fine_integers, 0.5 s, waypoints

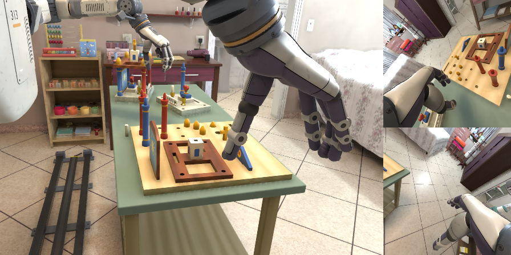R 484 -419 287, 0 0 -100, 100 0 0, 96, tips 15 -12 123, 21 106 124, 4 106 125, -13 107 122, -28 104 102. L 464 366 225, 1 0 -100, -85 53 0, 45, tips 15 -17 125, 23 -77 126, 6 -77 125, -10 -40 66, -21 -39 60. Base. Camera 294 -704 439, 26 89 -38, 96 -26 5
48379,-41898,28663,-22203,-22207,0,9600,1494,-1201,12307,2112,10563,12425,394,10632,12533,-1255,10667,12163,-2813,10436,10223,46384,36577,22513,-15184,27404,4,4488,1497,-1696,12474,2330,-7711,12596,590,-7657,12539,-960,-4026,6556,-2140,-3905,5964,0,0,0

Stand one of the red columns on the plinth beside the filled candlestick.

48384,-41901,28663,-22204,-22208,-2,9600,1492,-1200,12307,2112,10562,12425,393,10631,12533,-1256,10666,12164,-2814,10435,10224,41515,27837,21543,-9930,29773,42,4481,1522,-1632,12458,2325,-7706,12598,586,-7747,12539,-965,-4023,6518,-2121,-3907,5970,0,9,-1
